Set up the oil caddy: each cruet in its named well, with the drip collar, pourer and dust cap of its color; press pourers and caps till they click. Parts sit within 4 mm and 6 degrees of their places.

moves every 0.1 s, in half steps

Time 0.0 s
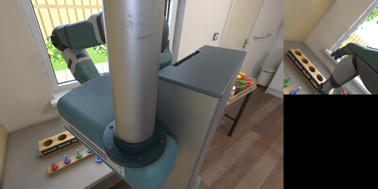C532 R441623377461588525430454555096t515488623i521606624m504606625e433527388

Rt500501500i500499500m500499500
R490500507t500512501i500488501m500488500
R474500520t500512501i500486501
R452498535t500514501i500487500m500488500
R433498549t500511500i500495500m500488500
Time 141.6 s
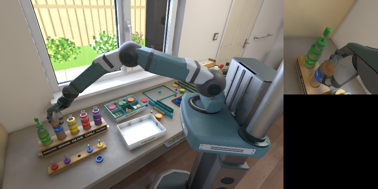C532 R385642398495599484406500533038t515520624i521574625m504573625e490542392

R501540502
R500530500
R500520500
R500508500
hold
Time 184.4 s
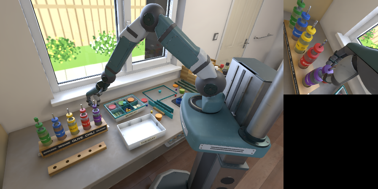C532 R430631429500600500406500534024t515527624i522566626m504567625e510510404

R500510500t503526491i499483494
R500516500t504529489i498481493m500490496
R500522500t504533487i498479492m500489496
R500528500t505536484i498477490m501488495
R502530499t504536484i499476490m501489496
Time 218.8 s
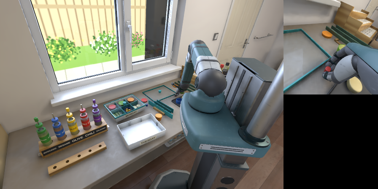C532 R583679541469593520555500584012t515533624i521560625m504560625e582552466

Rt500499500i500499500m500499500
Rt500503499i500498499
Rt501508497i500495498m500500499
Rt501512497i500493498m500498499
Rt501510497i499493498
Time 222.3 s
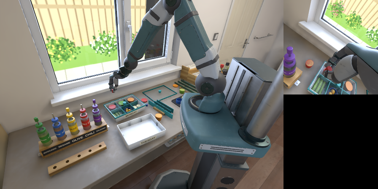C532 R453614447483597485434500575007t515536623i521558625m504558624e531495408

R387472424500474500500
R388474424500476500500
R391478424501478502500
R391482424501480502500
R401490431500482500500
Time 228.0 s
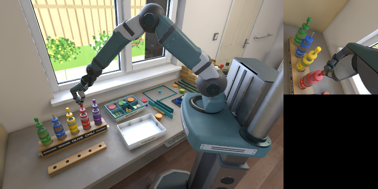C532 R414619419499600500403499525000t515539624i521550625m504546622e508510398

R500538500
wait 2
R496500500t501505499i499499499m500504502
R500492500t501497500i500507500m500512503
R507462505t500487501i501515500m500518502
R525434514501504502500t500484501i500517501m500517501
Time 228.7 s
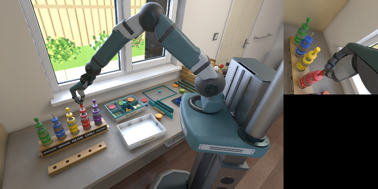C532 R414616419500600500403500525005t515536624i521557625m504557625e511508398

R552444537500510500500m500513501
R577478560500516500500
R589512572500518500500i500502500m500503500
R592532573500518500500
R591542571502516499500
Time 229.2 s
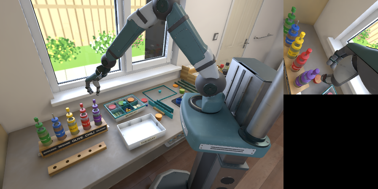C532 R434612435499600500408499538030t515524624i521569626m504569625e522499402

R592544573503516496500
R593544575504514496500
R593544575507512496500
R592546573509510496500
R592546573508510494500
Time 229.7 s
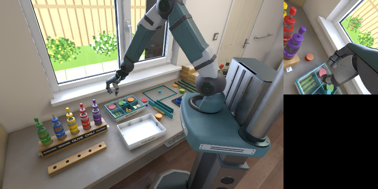C532 R457624454502600505413499550030t515524624i521569626m504570625e526500412

R592546573508510494500
R592546573508510494500
R592546573508512494500
R591548571508512494500
R591550571508514494500
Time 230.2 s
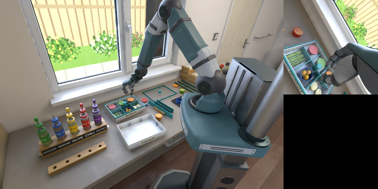C532 R481636474508599512419500558030t515524624i521569626m504570625e530505425

R591554571506516495500
R590558569504518496500
R587560568503518496500
R582564566501520497500
R577568560502520499500
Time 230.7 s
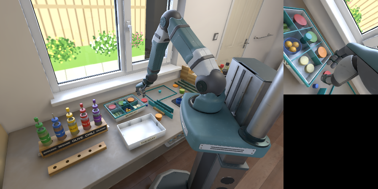C532 R503652493513598513430500571030t515524624i521569626m504570625e535517442

R560566544502514499500
R540560531502510499500
R522544518
R511528508500502500500
R505514502
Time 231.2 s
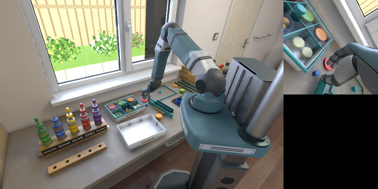C532 R513666500515598512436500577030t515524624i521569626m504570625e537529451

hold
hold
hold
R500516500t500503500i500497500m500499500
R500534500t500507499i500495499m500498499
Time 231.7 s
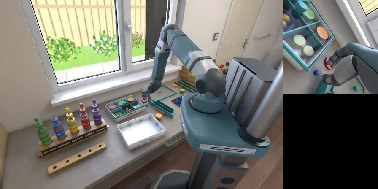C532 R513669500515598512436500577028t515526624i521568626m504569625e537531452

R502548499501502502500t500502500i500498500m500499500
R502552499t500505499i500497499m500498500
R500542500500500500500t499500500i500499500m500500501
R500526500t500504499i500496499m500499499
R499512498t500499500i500500501m500499500
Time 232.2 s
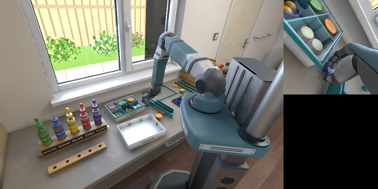C532 R513679500515598512436500577020t515531624i521563625m504567625e536541456

Rt501503499i500498499m500498499
Rt501505499i500497499m500498500
Rt500498501i500502500
Rt499500501i500499501m500496500
Rt499500501
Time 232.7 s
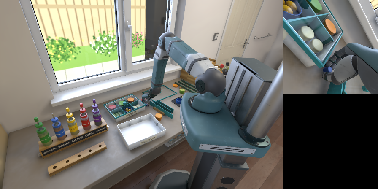C532 R513679500514598512436500577017t515531624i521563625m504564625e536541456

Rt500503500i500496500m500496500
Rt500504500i500495500m500496500
Rm500496500
Rt500501500i500499500m500501500
Rt501504499i500498499m500501500
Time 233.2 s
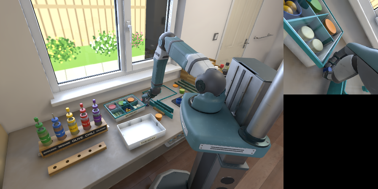C532 R513679500514598512436500577011t515534624i521559626m504560625e536541456

Rt501506498i500497498
R500498500t501507498i499495498m500498499
R500488500
R500472500i499494499
R500450500t501507498i500494498m500498500
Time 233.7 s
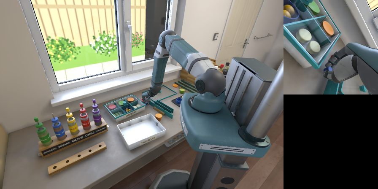C532 R513675500514598512436500577009t515536624i521559625m504560624e536539455

R499428498
R487406491500496500500i500494498
R471392483500492500500t501508497
R448398468500488500500t501509497i499494498m500498499
R429416455498482501500t501510497i499492497
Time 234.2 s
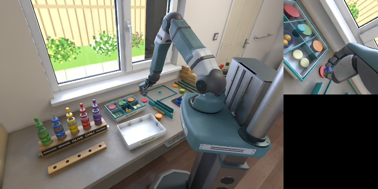C532 R505650495513598514431499572008t515536623i521559625m504559625e537517443

R411438446499478498500t501510497i499491497m500497499
R399456441500474500500
R393464437498474501500
R394466434498476501500
R392466435496478502500
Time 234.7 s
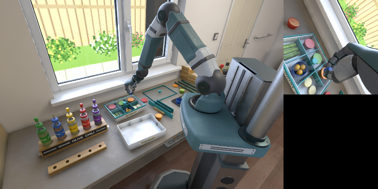C532 R479638478510598515416500555007t515536624i521558625m504559625e529508429

R392464435496478502500
R391466433496478502500
R393466433497480504500
R394464434497480504500
R396464433496482502500
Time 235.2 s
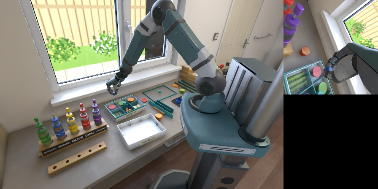C532 R451628461506599515407500538007t515536624i521558625m504559625e521506417

R395466432496482502500
R396466429496482502500t502509498i500493498
R397466428496484502500t501508498i500494498m500498499
R397464428497484504500t501507498m500499499
R399464427499484503500
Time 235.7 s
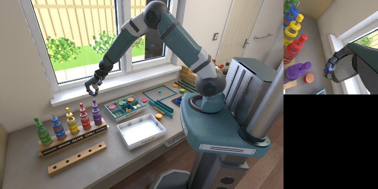C532 R424619441503599513403500523008t515536624i521558625m504559624e514508407

R403466425498484501500
R405466422498484501500
R408466418498484501500
R411464415498484501500
R417466409498484501500
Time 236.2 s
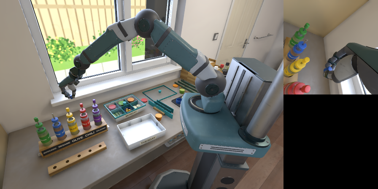C532 R400609419501599512400501507008t515536624i521558625m504559624e505514398

R424474406501484502500
R430482408501484502500
R443500421501486502500t502508498
R458516438500490500500t502510497i499493497m500498499
R476524465t502511496i499492497m500497499
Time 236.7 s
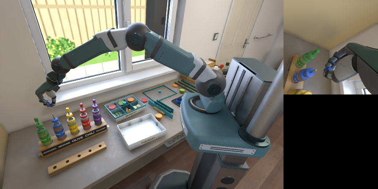C532 R385609399500599512400501495007t515536624i521558625m504559624e497524390

R489524483499498503500t501507498i499494498m500498500
R497514495
Ri500494498
hold
hold
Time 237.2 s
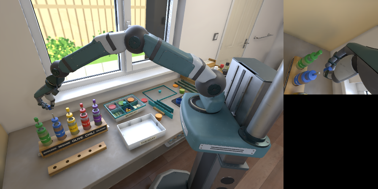C532 R384611398499599511400500494008t515536624i521558625m504559625e496527389

R502512499
R503524496
R501528497
R499526498
R500526500
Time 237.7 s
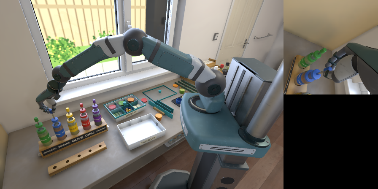C532 R385617397499599511400500494008t515536624i521558625m504559625e494529389

R500526500
R500524500
R500518500
R500510500
hold
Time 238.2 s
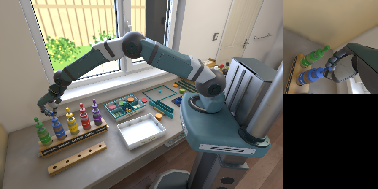C532 R385622397499599511400499494007t515536624i521558625m504559625e493531389

hold
Rt501503499i500497499m500499499
R500500500t501500500i500500501m500500501
R500498500t500498500i500502500m500502500
R500496500t500496500i500504500m500505500
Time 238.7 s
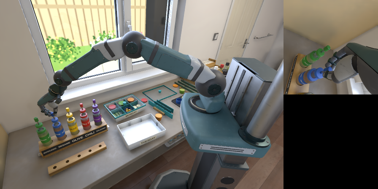C532 R385622397499599511400500494011t515534624i521560625m504560625e493531389

R500490500497504499500
R501482502493508499500t500497500
R499482503489514501500t500498500i500502500
R499488503487518502500
R497492504489516501500m500501500
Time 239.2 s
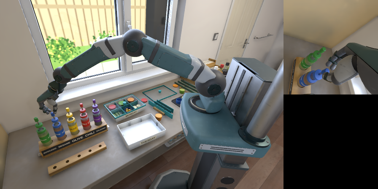C532 R385618397500600503400499506018t515530624i521564625m504564625e494530390

R496494506491514500500t500499500
R497496504
hold
R500500500500500500500
hold
Rt501504500i500495500m500496500
hold
